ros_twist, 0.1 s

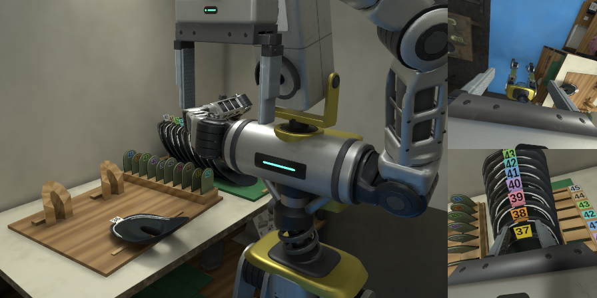R -425 -637 186, 0 -73 -68, -100 0 1, 52. L 395 84 531, 0 0 -100, 0 -100 0, 110. Base. Camera 753 372 628, -74 -59 -31, -63 78 1

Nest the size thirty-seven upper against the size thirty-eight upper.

right_twist: {linear: {x: 0.003, y: 0.069, z: 0.080}, angular: {x: 0.00, y: 0.00, z: 0.00}}
right_gripper: {position: 0.052}
left_twist: {linear: {x: 0.000, y: 0.000, z: 0.000}, angular: {x: 0.00, y: 0.00, z: 0.00}}
left_gripper: {position: 0.110}
cmd_vel: {linear: {x: 0.000, y: 0.000}, angular: {z: 0.00}}
